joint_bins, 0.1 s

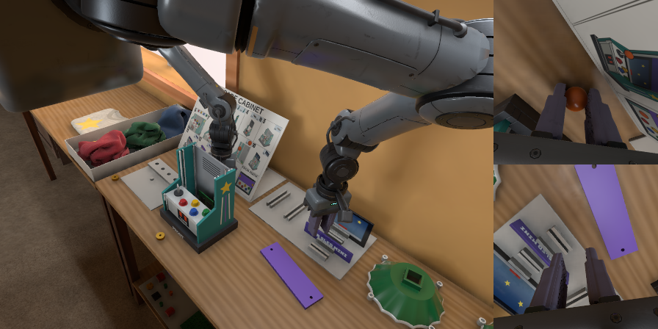R joints 76 48 -123 95 -48 -13 71, 403 -308 141, 0 0 -100, -90 44 0, 25. L joints 60 8 -123 58 -42 2 10, 404 73 20, -12 -12 -98, 70 -71 0, 26. Torso joints 710. Base. Camera -122 -534 728, 58 55 -60, 71 -70 6

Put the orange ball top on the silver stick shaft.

128 128 128 128 128 128 128 68 128 128 128 128 128 128 128 110 128 128 128 128
